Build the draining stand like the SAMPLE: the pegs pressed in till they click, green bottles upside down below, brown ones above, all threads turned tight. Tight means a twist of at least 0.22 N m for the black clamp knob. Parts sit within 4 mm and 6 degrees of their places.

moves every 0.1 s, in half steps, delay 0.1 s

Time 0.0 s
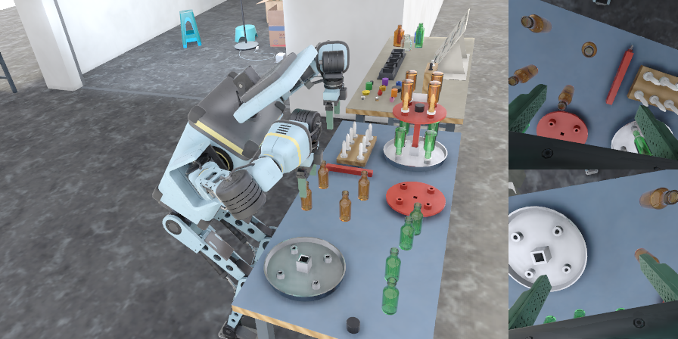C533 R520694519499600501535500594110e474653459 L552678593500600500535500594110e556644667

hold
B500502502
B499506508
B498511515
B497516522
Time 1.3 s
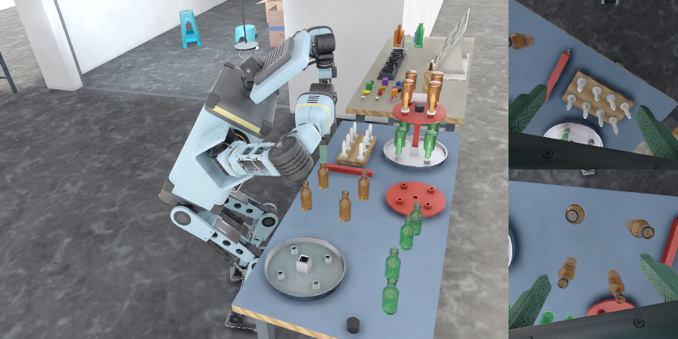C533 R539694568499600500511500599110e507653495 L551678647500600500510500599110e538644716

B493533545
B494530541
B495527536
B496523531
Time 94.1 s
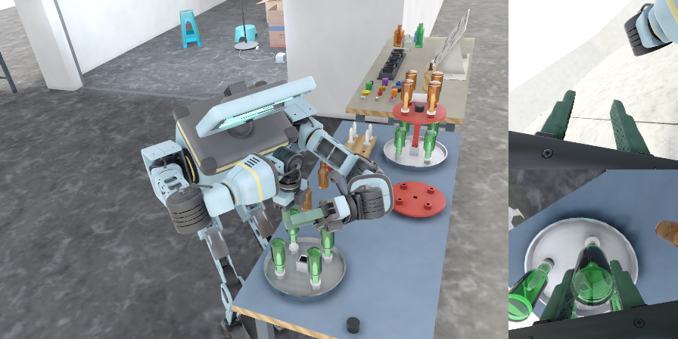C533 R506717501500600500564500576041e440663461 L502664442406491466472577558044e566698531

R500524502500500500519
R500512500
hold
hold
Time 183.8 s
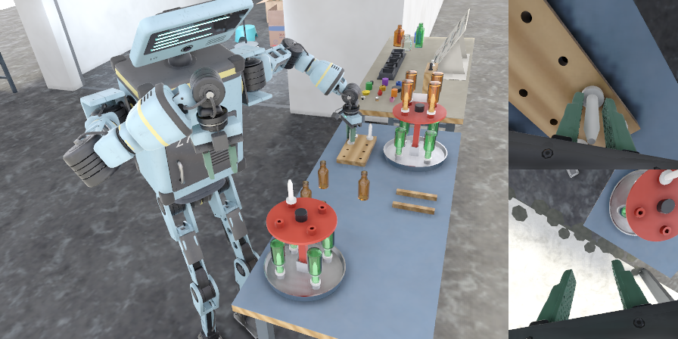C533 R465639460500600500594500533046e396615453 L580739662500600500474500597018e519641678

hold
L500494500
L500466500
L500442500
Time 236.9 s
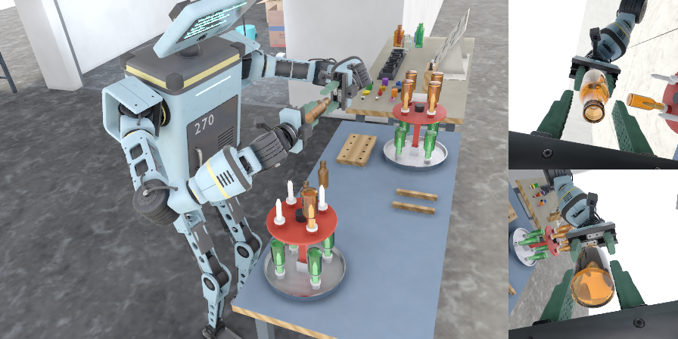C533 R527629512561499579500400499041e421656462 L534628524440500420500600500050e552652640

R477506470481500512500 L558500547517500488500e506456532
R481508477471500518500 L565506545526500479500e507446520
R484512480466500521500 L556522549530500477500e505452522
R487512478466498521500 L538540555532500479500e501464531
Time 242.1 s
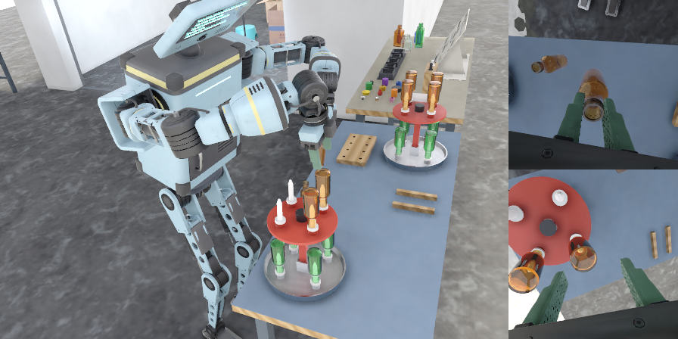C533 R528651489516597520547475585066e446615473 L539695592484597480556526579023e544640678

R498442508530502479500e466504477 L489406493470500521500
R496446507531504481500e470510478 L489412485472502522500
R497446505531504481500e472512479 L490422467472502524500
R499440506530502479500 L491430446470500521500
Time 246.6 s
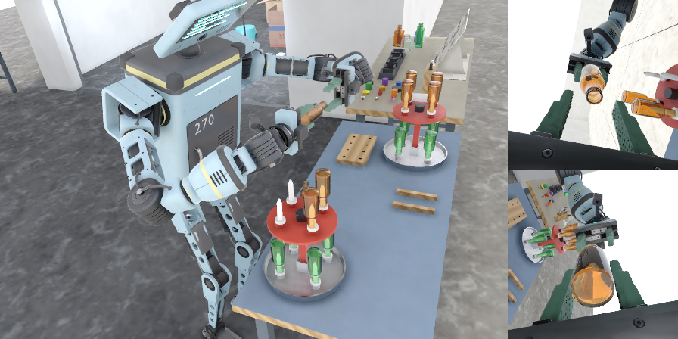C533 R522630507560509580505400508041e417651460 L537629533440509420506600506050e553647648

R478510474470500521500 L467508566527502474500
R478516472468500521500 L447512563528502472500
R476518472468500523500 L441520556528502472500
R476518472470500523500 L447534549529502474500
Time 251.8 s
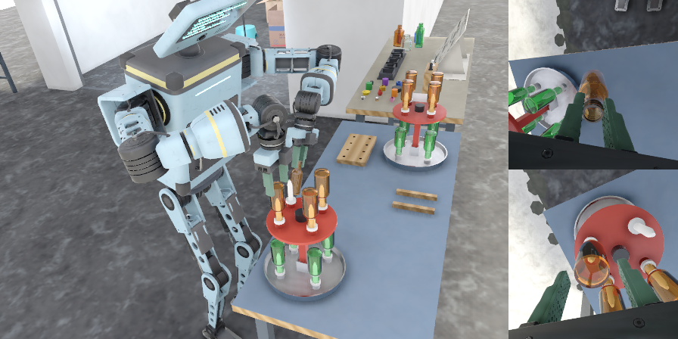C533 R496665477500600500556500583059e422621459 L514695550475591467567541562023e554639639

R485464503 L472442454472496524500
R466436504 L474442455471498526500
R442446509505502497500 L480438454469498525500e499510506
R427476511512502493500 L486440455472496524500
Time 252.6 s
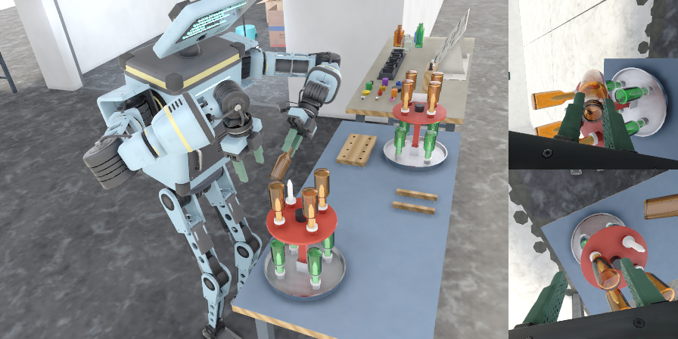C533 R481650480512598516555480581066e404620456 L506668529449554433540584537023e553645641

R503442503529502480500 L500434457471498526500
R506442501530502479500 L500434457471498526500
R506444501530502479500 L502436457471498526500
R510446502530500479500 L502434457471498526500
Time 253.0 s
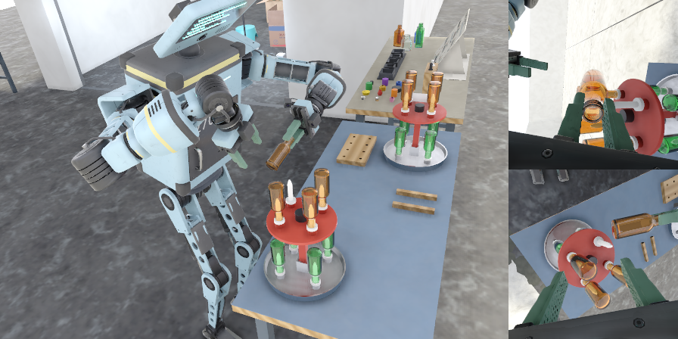C533 R482636481530587540550450571066e396620455 L507652518441525423520597516023e551655635

R520452501528500480500 L504436458473498526500
R531456501530502479500 L508436461473500526500e479546460
R541464502530502479500 L516444467471500526500e473552460
R548470499529500480500 L527452474471500526500
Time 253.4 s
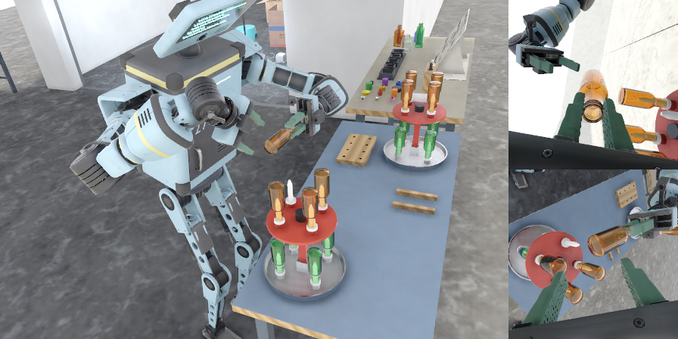C533 R487627481542573555542431559066e396622455 L508640511439500421503600498023e548662628

R553474501529500480500 L539464483473500524500
R552480505528502480500 L547476493476500523500
R546486513528502480500e515522499 L548482499479500520500
R536492519525500481500e508524500 L541488500484500517500
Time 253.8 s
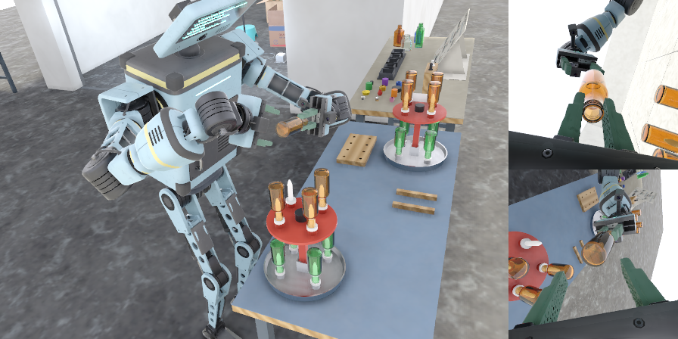C533 R499622481551552568531415542066e402626455 L517633508441474423485597479023e540675621

R529498524523500483500 L525494500489500510500e477524484
R521502524518500486500 Le487514493
R511504513510500492500
R503500505 L498498501
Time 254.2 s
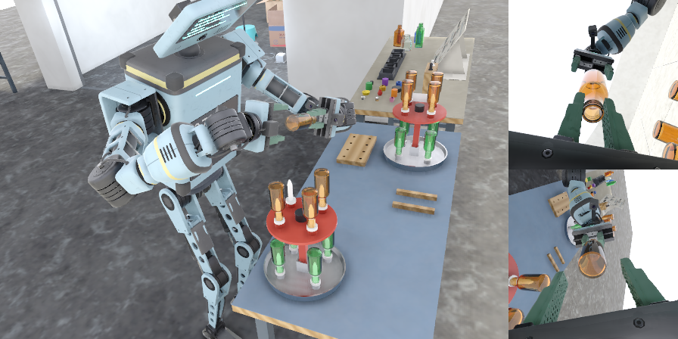C533 R505621486556535575521406528066e403632455 L521631508443466425480594473023e535680617

hold
hold
R521516522500502500500
R539528542
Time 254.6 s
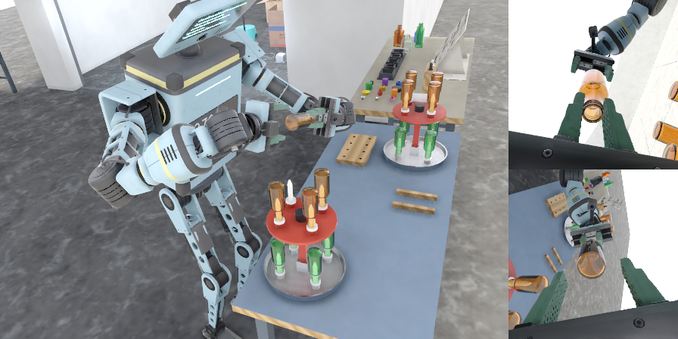C533 R505622487557534575520406527066e403632455 L521631508443466425480594473023e536680618

R542528547500502500500 L502500500500500502500
R535520542
R519512525
L498500500
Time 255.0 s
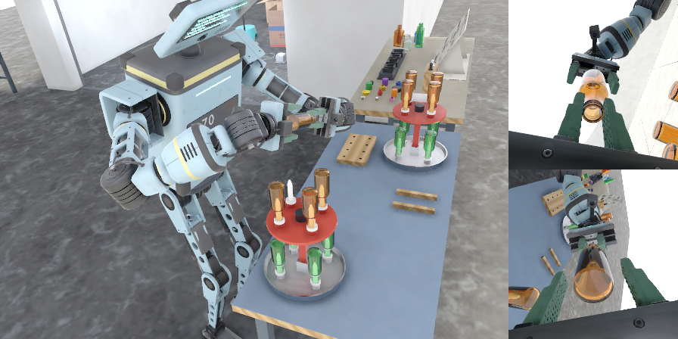C533 R514627496558534574520406527066e409635456 L521631508443466425479594473023e535680618

hold
R499500498500500500460
R500500500500500500460
R500500500500500500460
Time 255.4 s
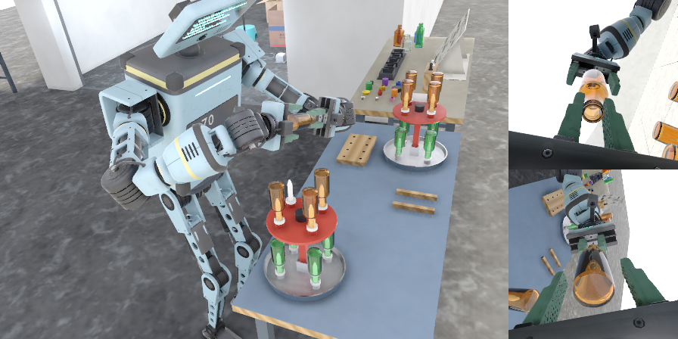C533 R513627497558534574520406527066e410635456 L521631508443466425479594473023e535681618

hold
R500500500500500500460
R500500500500500500460
R500498500500500500490 L500500500500500500522
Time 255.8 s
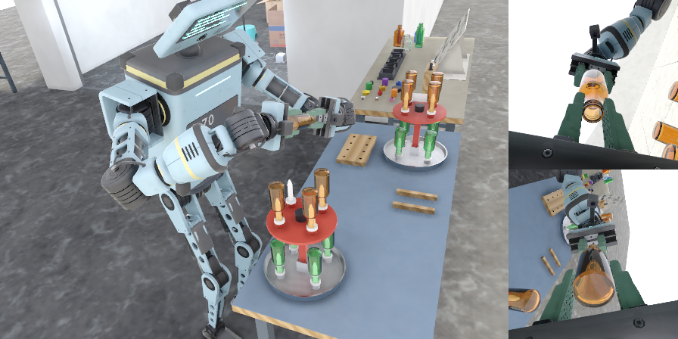C533 R513627497558534574520406527041e410635456 L521631508443466425479594473023e535681618

R500498500500500500490
R500500500500500500490
R500500500
R499498498 L503502503
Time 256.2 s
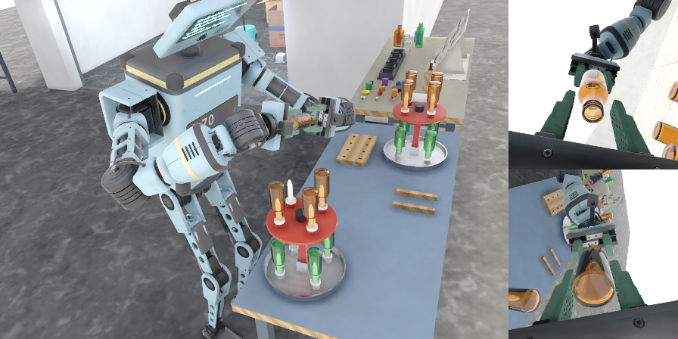C533 R514627497558534574521406527041e410635456 L521631508443466425479594473045e535680618

R488492483495500503500e490484498 L517512523502500499500
R475488467490500506500e482474498 L526522544507500496500
R471488466481498510500 L506524553519500488500
R476496473473498516500 L472520549529502484500
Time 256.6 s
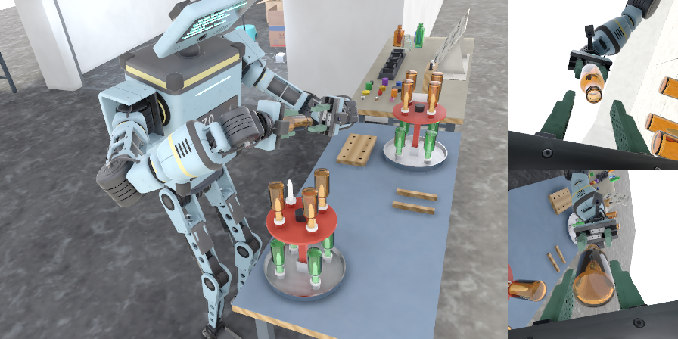C533 R510626492556540572523408532041e408632455 L525634514443470424482596477045e537681623

R482506481469498519500 L445516546533502481500
R488514491469498519500 L432510551533502481500
R493522504469498519500 L449506572531502481500
R499530514469496519500 L475508593531500481500
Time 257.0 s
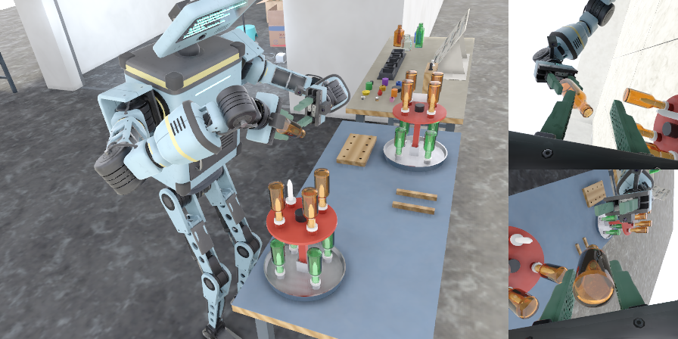C533 R506628488548563561535422553041e409624456 L513638525440498420495600501045e546669639

R502532519469496519500 L493510603533500481500
R501534521469496519500 L504512608533500481500e502426599
R500534518471496520500e530468511 L522516602531500481500e492436593
R500534518471496520500 L538524596533500481500e482448582
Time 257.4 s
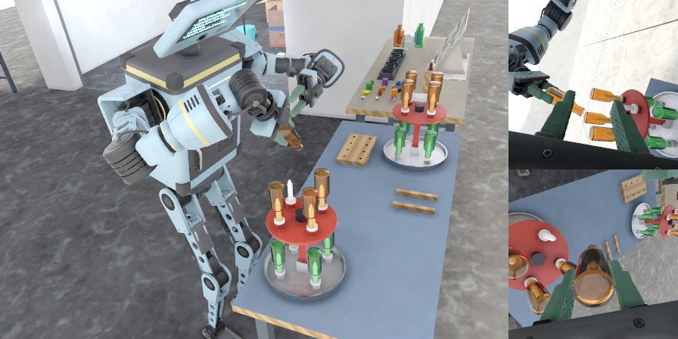C533 R506635493535582545543443570041e415619458 L512640548443526422509596526045e549652661

R500530518469496519500 L551526593533500481500e479456571
R500532518470496521500 L557526588531500481500e477462560
R500534516470496521500 L550524572526500486500
R501528515471494520500 L537514552517500490500
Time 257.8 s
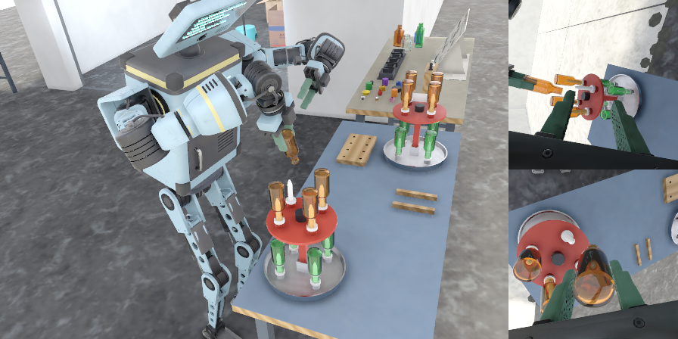C533 R506643497520595526547468582041e423612461 L523646568449551431521585548045e544642677

R497532512472494520500 L520510528510502494500
R496530507474496521500
R498524501477496517500
R498520500483496512500
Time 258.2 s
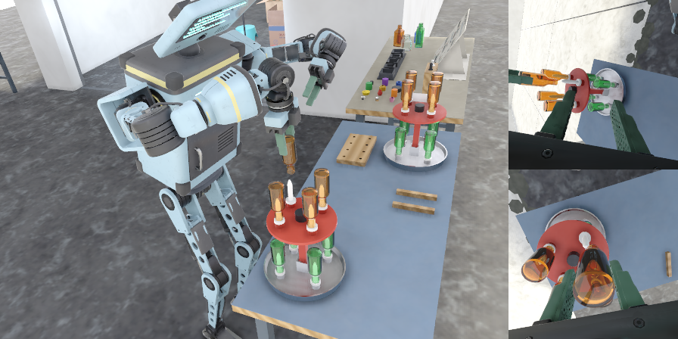C533 R506649499504600506547493588041e432608467 L527648573450557435524581553045e542639681

R498510500490498506500
hold
R500500500
hold
hold
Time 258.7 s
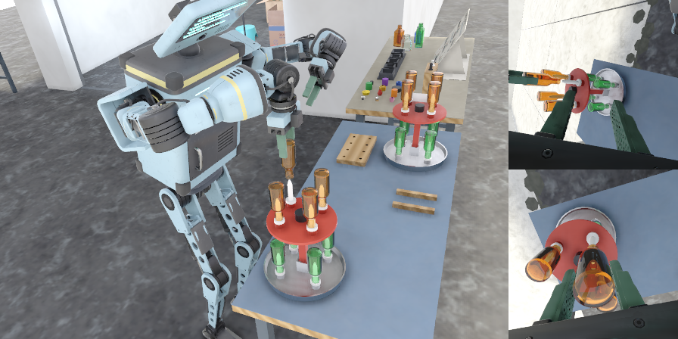C533 R505651499500600500546500589041e435607469 L527647573450557435524581553045e542640681

hold
R500518500
R500536498502500499500
R500548498
R500554498
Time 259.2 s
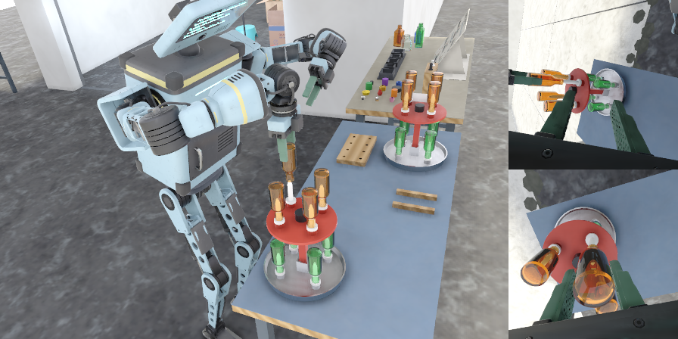C533 R506655499501600500546499589041e435610468 L527648573450557435524581553045e542640681

R502570500e502528492
R502578500e502532492
R500554500e501524496
R500524500500500500519
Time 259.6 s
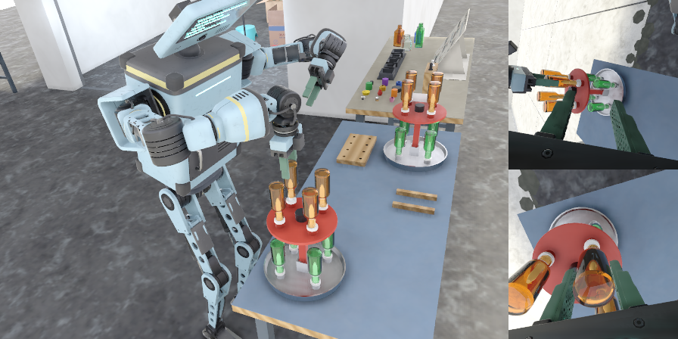C533 R506670498500600501546499589041e435617466 L527648573450557435524581553045e542640681

hold
hold
hold
R498492501 L498498501500500500540
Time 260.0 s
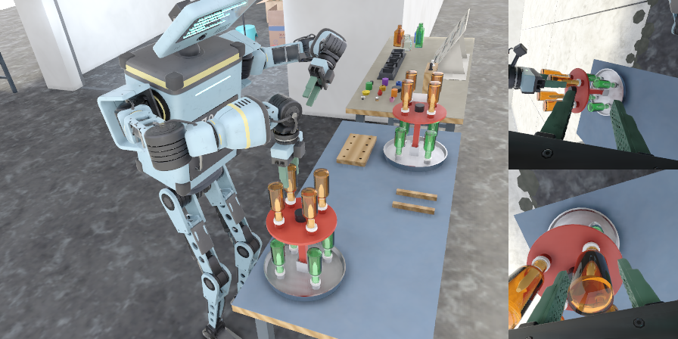C533 R506674498500600501546499589060e436618466 L527648573450557435524581553045e542640681

R498466501 L500500502500500500540
R500436500500500500540 L500500500500500500540
R502412500500500500540 L500500500500500500540
R500398502500500500540 L500500500500500500534
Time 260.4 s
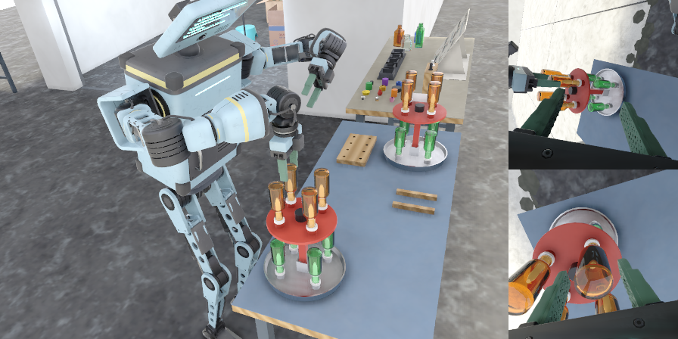C533 R506666498501600501546499589061e435615466 L527647573450557435524581553076e542639681

R498392501500500500534e500444516
R498396500e501444521
R500416500
R500440502
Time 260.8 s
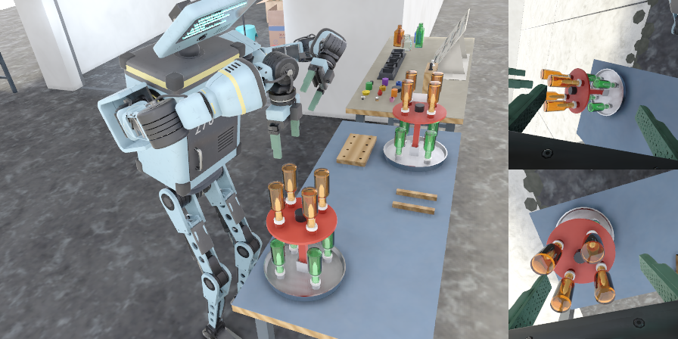C533 R506643498501600501546499589110e435604470 L527648573450557435524581553110e542640681

R500474500
hold
hold
R500500500 L500500500
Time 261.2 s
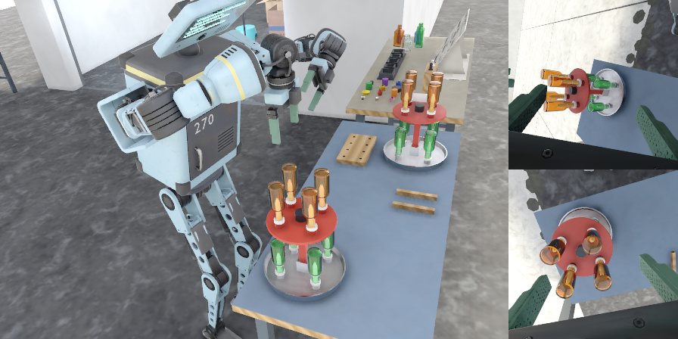C533 R506635498501600501546499589110e436600472 L527648573450557435524581553110e542639681

hold
hold
hold
hold
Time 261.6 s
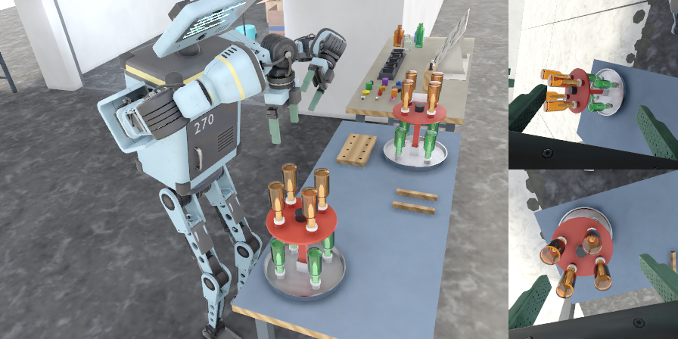C533 R506635499501600501546499589110e436600472 L527647573450557435524581553110e542639681

hold
hold
hold
hold
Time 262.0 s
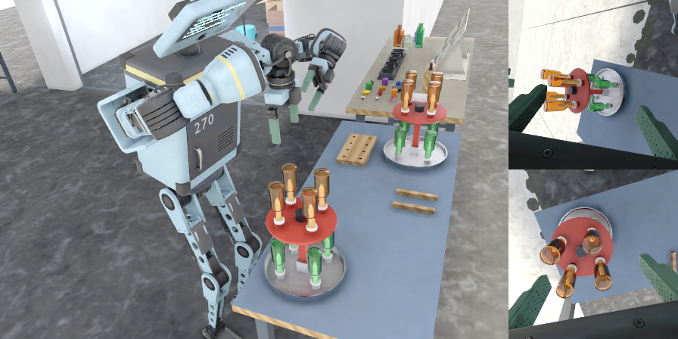C533 R506635498501600501546499589110e436600472 L527648573450557435524581553110e542639681

done
